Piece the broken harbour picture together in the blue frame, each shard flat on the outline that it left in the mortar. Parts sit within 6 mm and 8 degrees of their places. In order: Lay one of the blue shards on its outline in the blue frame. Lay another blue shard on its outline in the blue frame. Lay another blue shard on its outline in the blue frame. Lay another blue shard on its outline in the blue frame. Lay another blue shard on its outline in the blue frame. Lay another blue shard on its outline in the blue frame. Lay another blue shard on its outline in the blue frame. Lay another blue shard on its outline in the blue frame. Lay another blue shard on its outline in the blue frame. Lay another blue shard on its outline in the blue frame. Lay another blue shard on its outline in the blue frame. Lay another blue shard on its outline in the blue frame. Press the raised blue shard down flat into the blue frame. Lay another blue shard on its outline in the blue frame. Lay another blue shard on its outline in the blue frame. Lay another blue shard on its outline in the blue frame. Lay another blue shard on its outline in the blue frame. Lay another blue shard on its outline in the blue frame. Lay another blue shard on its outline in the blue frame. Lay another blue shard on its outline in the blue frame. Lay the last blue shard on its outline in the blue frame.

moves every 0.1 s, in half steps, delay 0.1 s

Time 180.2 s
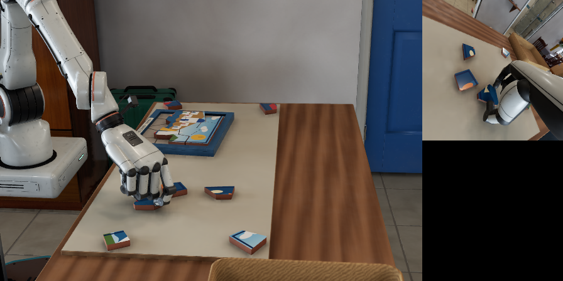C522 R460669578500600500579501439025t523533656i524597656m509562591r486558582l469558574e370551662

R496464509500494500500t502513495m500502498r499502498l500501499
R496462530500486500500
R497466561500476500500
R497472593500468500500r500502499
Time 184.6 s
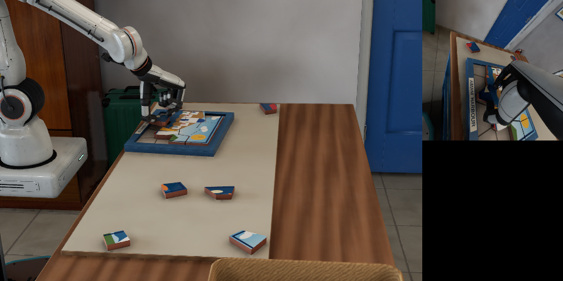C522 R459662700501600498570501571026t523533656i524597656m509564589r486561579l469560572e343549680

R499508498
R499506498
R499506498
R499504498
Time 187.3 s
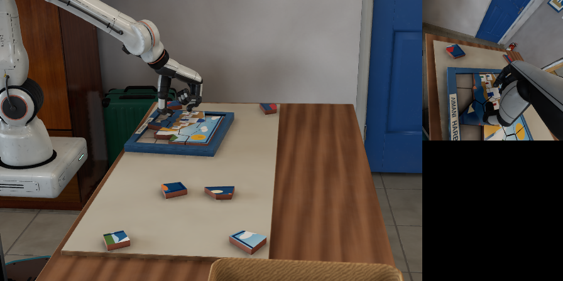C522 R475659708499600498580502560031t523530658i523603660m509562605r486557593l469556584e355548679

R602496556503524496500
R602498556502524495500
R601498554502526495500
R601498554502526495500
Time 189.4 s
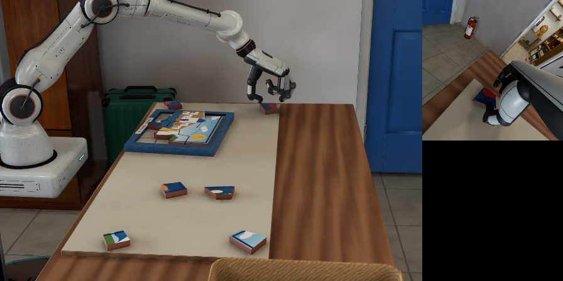C522 R544664745500600500600500503031t523530658i522603660m509562605r486557594l469556584e414573701

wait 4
R492508498
R488516500
R490522499
R495520498
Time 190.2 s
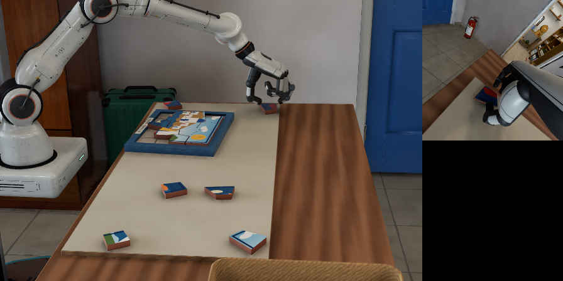C522 R543667745500600500600500503031t523530658i522603660m509562605r486557594l469556584e413573701

R496516497
R497510499
R496506497
hold
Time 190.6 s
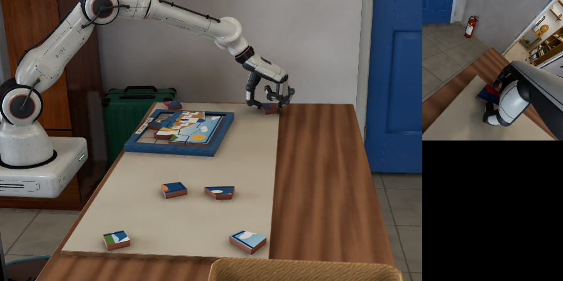C522 R543670745500600500600500502031t523530658i522603660m509562605r486557594l469556584e414574701

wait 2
Rt501505496i501495496
hold
Ri501496498
Ri500495500
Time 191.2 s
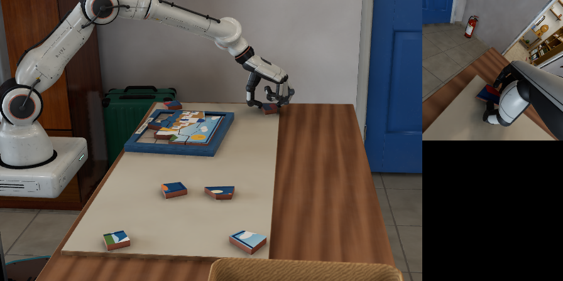C522 R543670744500600500600500502025t523534655i523599656m509562605r486557594l469556584e414574701

Rt500501500
Rt501503500i501495500
Ri500498499
Rt500509498i501493497m500500496r500500497l501500497
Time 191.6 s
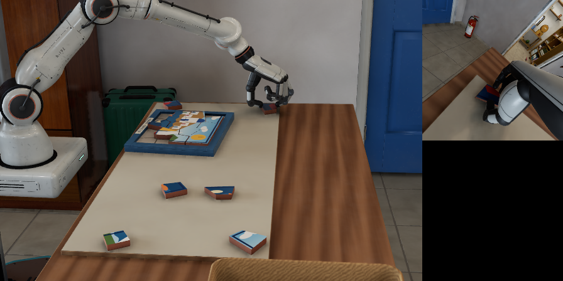C522 R543670744500600500600500503023t524535655i524596657m509562605r486557594l469556584e414574701

Rt500514496i502488495m500499495r500500496l501501496
Rt500515495i502487494r500500496
Rt501515495i503486494m500500495r500500496l501501496
Rm500500495r500500496
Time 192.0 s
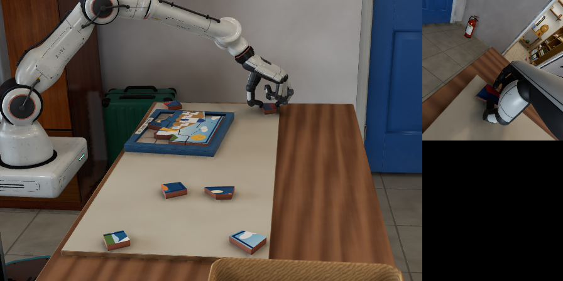C522 R543670744500600500600500502022t524535655i524596657m509561601r486557590l470557581e414574701

Rm500500496r500501496l500501497
Rm500500496r500501496l500501497
Rm500500496r500501496l500501497
R497498499
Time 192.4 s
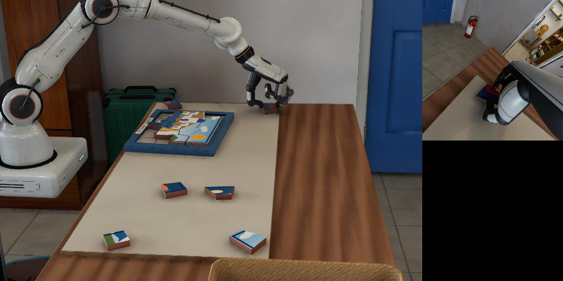C522 R543670744500600500600500502022t524535655i524596657m509562595r486558585l470558577e414574701

R497496499m500501497r499501497l500501497
R496486500
R495472498m500502498r499502498
R496442497
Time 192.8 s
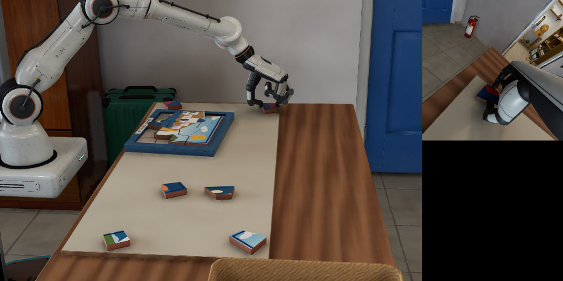C522 R543669745500600500600500502022t524535655i524596657m509562591r486559581l469559573e414574701

R497408499
R497412499m500500499r500502499
R496456497
R496496497
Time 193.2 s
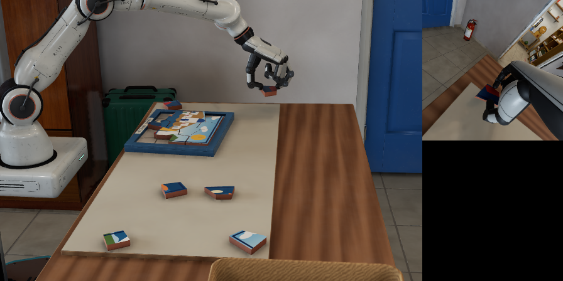C522 R543652745501600500600499503023t524535655i524596657m509564590r486560580l469559573e411570700

hold
hold
hold
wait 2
B500494500
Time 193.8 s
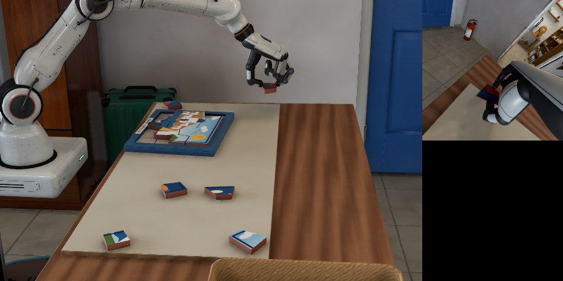C522 R543652745500600500600500503023t524535655i524596657m509564589r486561580l469559572e411570700

B500485500
B499473500
B499463500
B499454500
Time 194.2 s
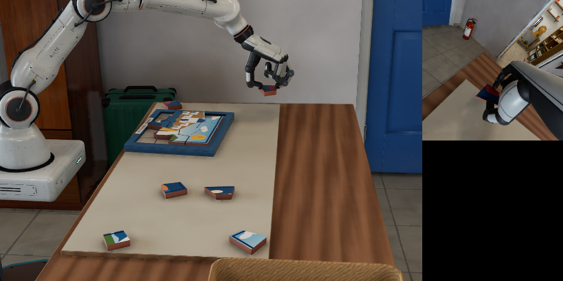C522 R542652737500600500600500503023t524535655i524596657m509564589r486561580l469559572e410570694

B499447500
B499441499
B499437499
B499434500
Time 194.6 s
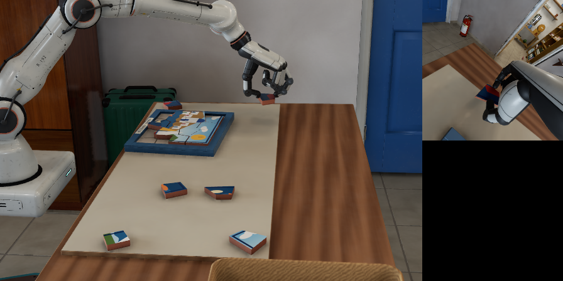C522 R538652712500600500600500502023t524535655i524596657m509564589r486561580l469559572e407570672

B499433500
B499435500
B499439500
R497500502 B499444500
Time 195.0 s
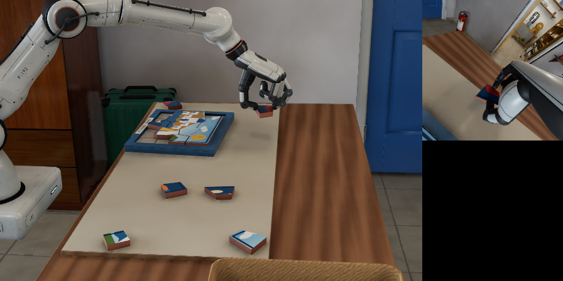C522 R534652684500600500600500502023t524535655i524596657m509564589r486561580l469559572e403570643

B499450499
B499458499
B499468500
B500478500
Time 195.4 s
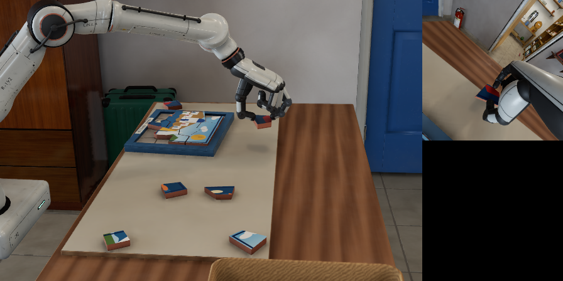C522 R532652663500600500600500502023t524535655i524596657m509564589r486561580l469559572e400571621

B500489500
hold
hold
hold
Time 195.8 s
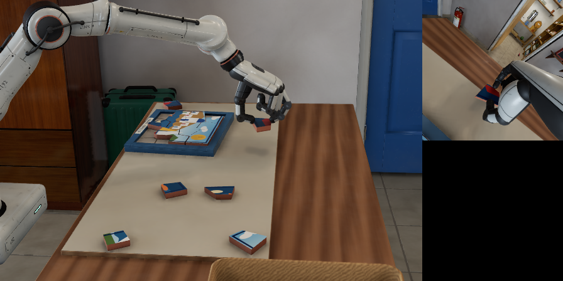C522 R531652659500600500600500502023t524535655i524596657m509564589r486561580l469559572e399570615

hold
R492500498
R477500504500504500500
R455498514500508500500
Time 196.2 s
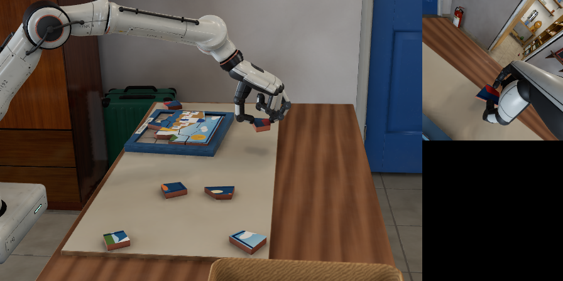C522 R530652659500600500600500502023t524535655i524596657m509564589r486561580l469559572e399570615

R422496528500510500500
R395498538500514500500
R384498542500514500500
R381500541498514501500
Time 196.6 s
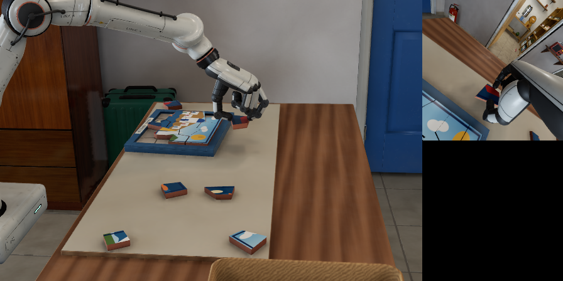C522 R513652666501600501600499493023t524535655i524596657m509564589r486561580l469559572e388563615

R383500540498514501500
R384502542499516503500
R384502542499516503500
R382502543499514503500
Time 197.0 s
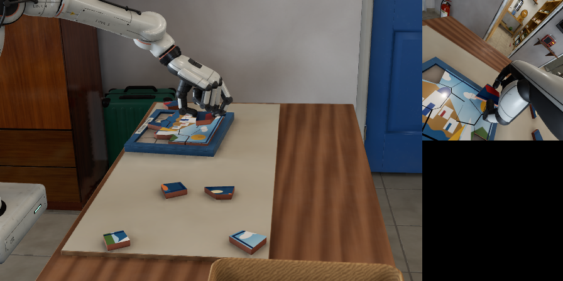C522 R488652674502600501598498481023t524535655i524596657m509564589r486561580l469559572e373556614

R384506542498514505500
R385516541498514505500
R397528537499514503500
R409534530499514503500
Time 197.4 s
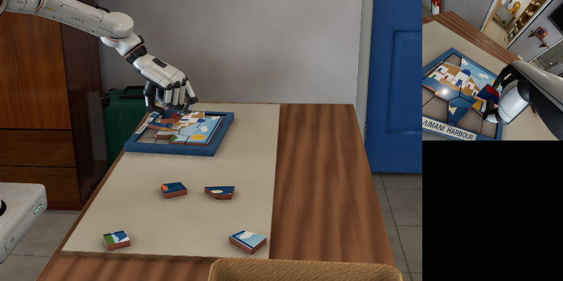C522 R463654683502600500596498471023t524535655i524596657m509564589r486561580l469559572e363553614

R434532521500510504500
R458526514500506504500
R479516507
hold
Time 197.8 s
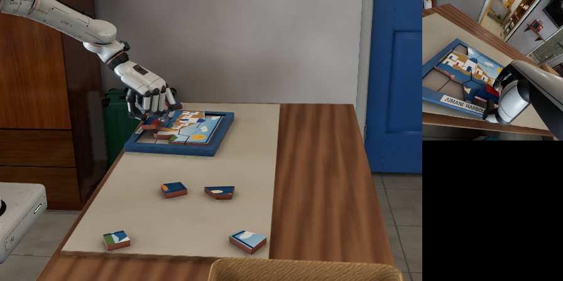C522 R451660687501600500593499464023t524535655i524596657m509564589r486561580l469559572e360553616

hold
hold
hold
hold
R497500499
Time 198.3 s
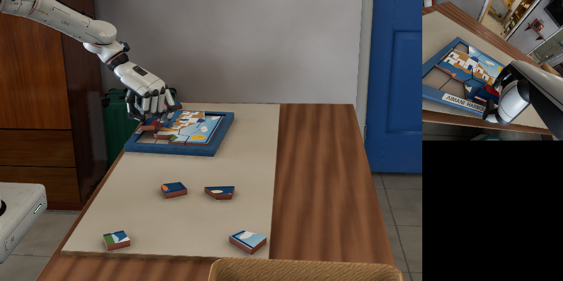C522 R451660687500600500594500465023t524535655i524596657m509564589r486561580l469559572e361553617

hold
hold
R497500499
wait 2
R495500498t500516494
R492504498
R491506496498498501500
R490508494
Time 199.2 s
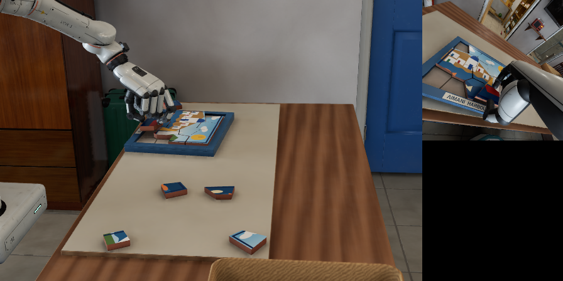C522 R450661687500600500594500465023t524536655i524596657m509564589r486561580l469559572e361553617

R491510496499498503500
R495510498
R499510498
R499510498
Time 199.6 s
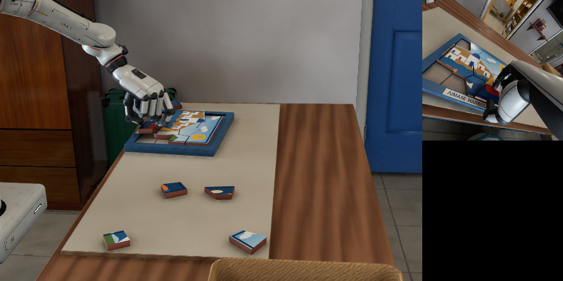C522 R449663687499600499594501466023t524536655i524596657m509564589r486561580l469559572e361553617

R500508500
R500506500
R500504500
R499504498
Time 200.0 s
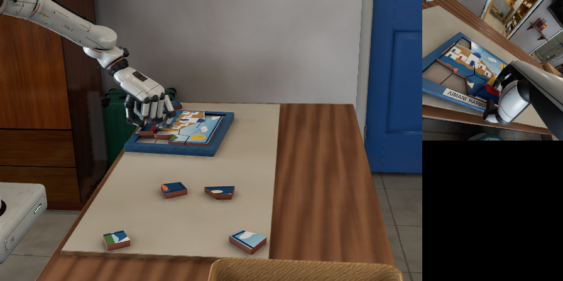C522 R450664687498600499594501466023t524536655i524596657m509564589r486561580l469559572e361553618

R497504499
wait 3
Rt500509497i501492497
Rt500501500i500499500
Rt500499500i500501500
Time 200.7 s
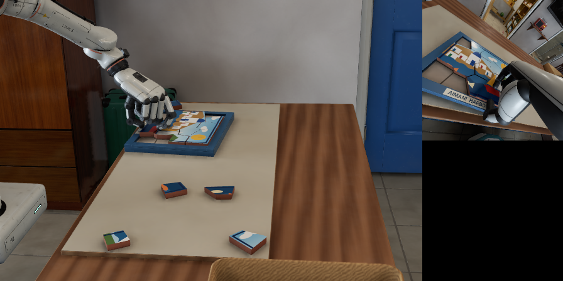C522 R450665687499600499594501466023t524536655i524596657m509564589r486561580l469559572e362554618

Rt500498500i500502500
Rt500497500i500503500
Rt499495502i499506501m500499507r500500504l500500503
Rt499497501m500499508r500497508l500499505
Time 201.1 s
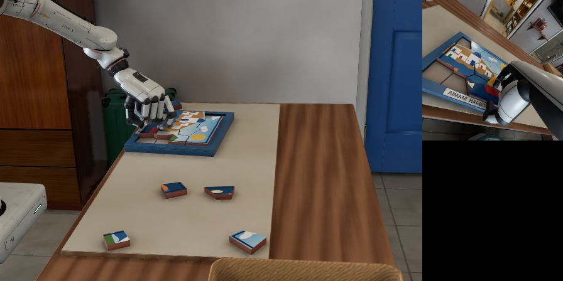C522 R450665687499600499594501466026t524533655i524599657m509564589r486561580l469559573e362554618

Ri499503501m500500508r500498505l502495506
Rm500500508r500497507l501497507
Rm500499507r500498506l500500504
R498500497m500499506r500498505l500501504
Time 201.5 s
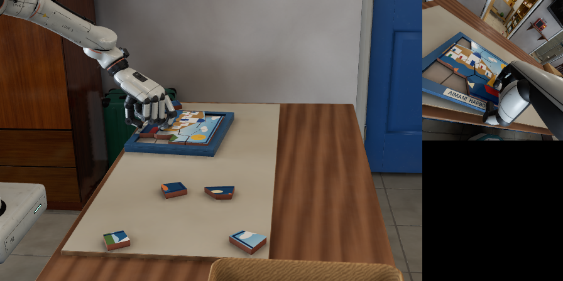C522 R450665687499600499594501466030t523531656i523602658m509562601r486558589l470555581e362554618

R498498497r500500503
R496494497i499501500r500500502
R497486499l501499501
R502480492502504499500l501499501
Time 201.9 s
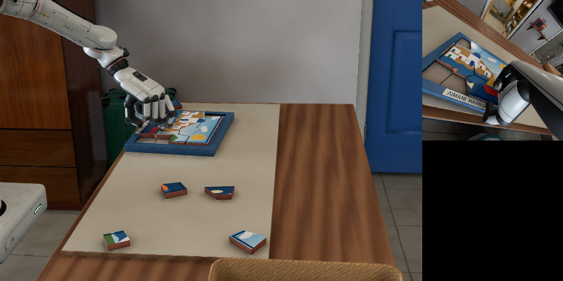C522 R450664687499600499594501466030t523531656i523603658m509562605r486557593l469556583e361553618

R511482474502512499500i500499500
R524486448500522500500
R539488419500530500500
R551490398499534498500
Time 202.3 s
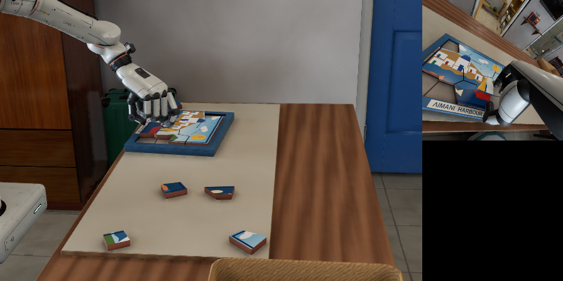C522 R454660679499600500589501455030t523531656i523602658m509562605r486557594l470555584e361553615

R553494390499536498500
R551496394499536498500
R553498393499536498500
R553500393497536499500
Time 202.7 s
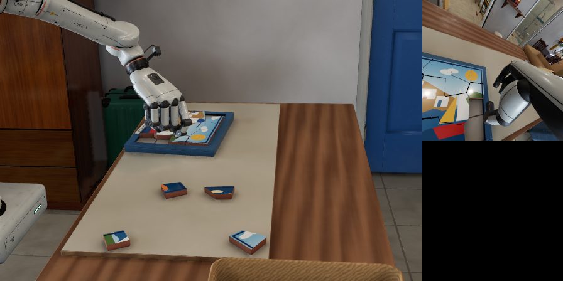C522 R466659656499600501574502433030t523531656i523602658m509562605r486557594l470555584e364552611

R553502393497536499500
R553502393497534499500
R553500393498536497500
R553500393498536497500
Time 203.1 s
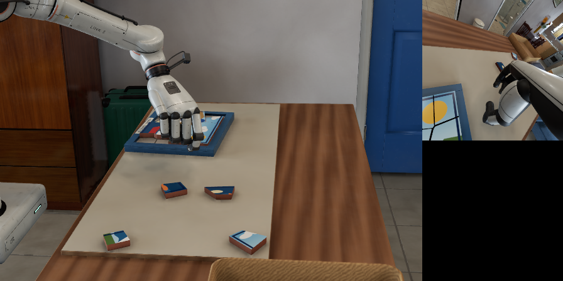C522 R479659633499600502554502416030t523531656i523602658m509562605r486557594l470555584e370554609

R554500392497536499500
R555504394497536499500
R554508395496536497500
R549516399496534497500
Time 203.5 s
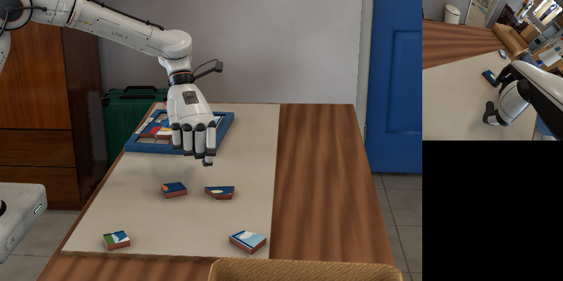C522 R491659610499600502529502404030t523531656i523602658m509562605r486557594l470555584e381557607

R544522409499534498500
R535526428499532498500
R525524450497522499500
R512516473496512497500
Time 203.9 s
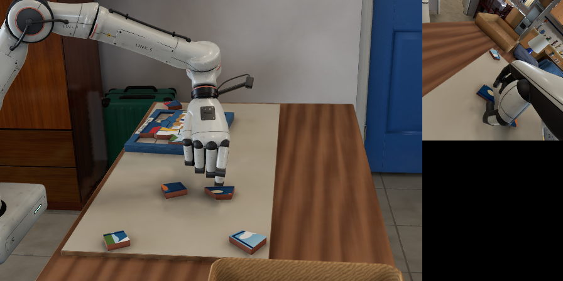C522 R501664593500600502505502400030t523531656i523602658m509562605r486557594l470555584e394564604

R502506487
hold
R497500499500500500500
R498502501
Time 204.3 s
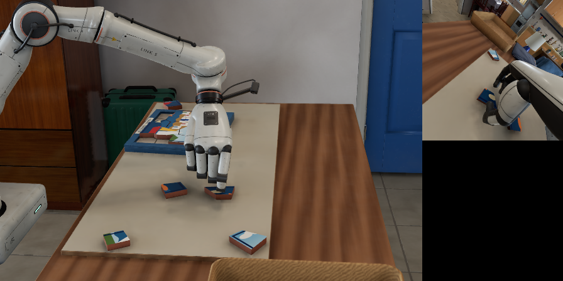C522 R502665590500600500501500400030t523531656i523602658m509562605r486557594l470555584e397566604

hold
hold
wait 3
R496506500
R493512504500498500500
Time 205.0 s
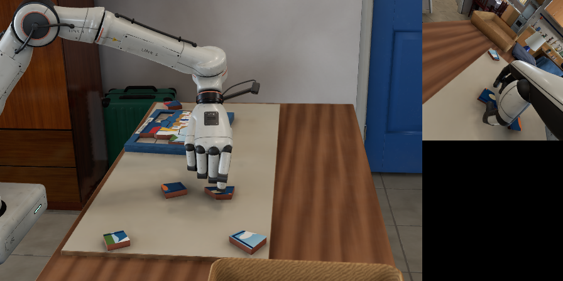C522 R502665591500600500501500400030t523531656i523602658m509562605r486557594l470555584e397566604

R495516503
R497516499
R496514497
R496510497
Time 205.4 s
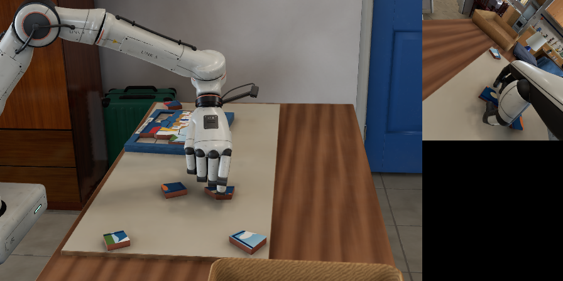C522 R502668591500600500502500400030t523531656i523602658m509562605r486557594l470555584e397567604

R497506499
hold
hold
hold
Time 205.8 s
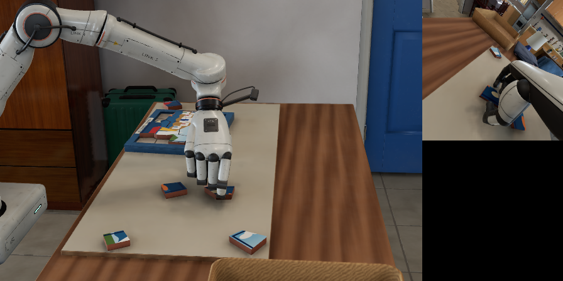C522 R502670591500600500502500400030t523531656i523602658m509562605r486557594l470555584e398567604

Rt501505498i501496498
hold
Rt501504499i501496499
Rt501503500i501495500
Rt500505500i500495500
